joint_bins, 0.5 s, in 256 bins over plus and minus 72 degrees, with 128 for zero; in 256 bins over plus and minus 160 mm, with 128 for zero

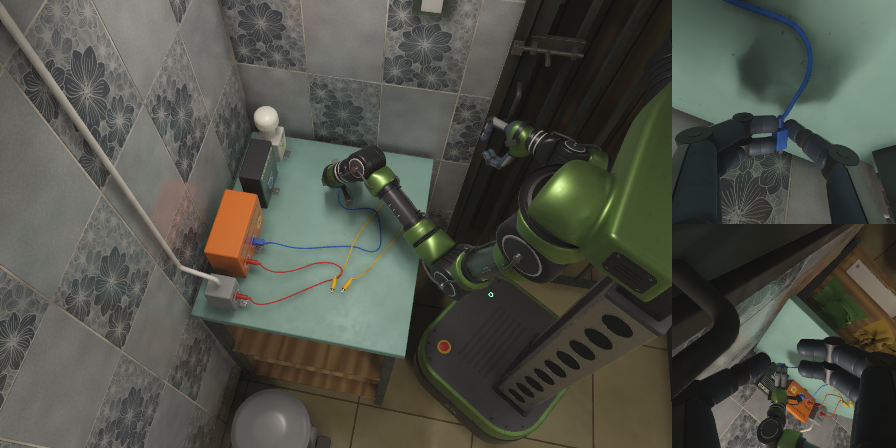R joints -34 -43 143 -64 -43 -95, 377 -140 955, 67 18 -72, -73 32 -60, 24, tips 0 -21 130, 12 20 130, -12 20 130. L joints -8 11 93 -23 -70 -102, 638 146 832, 33 -32 -89, 52 84 -11, 4, tips 0 7 146, 12 -13 131, -12 -14 131. Torso joints 609. Base. Camera 36 731 2156, 34 -32 -89, -71 -70 -2

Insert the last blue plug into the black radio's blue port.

128 128 128 128 128 128 49 128 128 128 128 128 128 128 128 128 148 137 113 159 121 149 0 128 128 128 128 128 128 128 128 128 128 128 128 128
